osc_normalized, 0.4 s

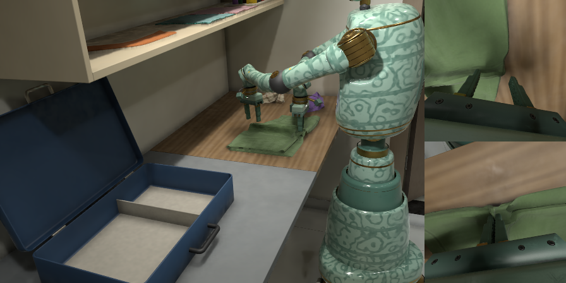R 305 -1 44, -1 0 -100, 4 100 0, 4. L 532 -11 74, -7 0 -100, 88 -47 -6, 60. Base. Camera -102 1703 748, 41 -82 -39, -91 -41 -9

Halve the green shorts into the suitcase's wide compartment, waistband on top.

[0.000, 0.000, 0.000, 0.000, 0.000, 0.000, 1.00, 0.014, 0.000, -0.007, 0.010, 0.026, 0.423, -0.09, 0.000, 0.000, 0.000]
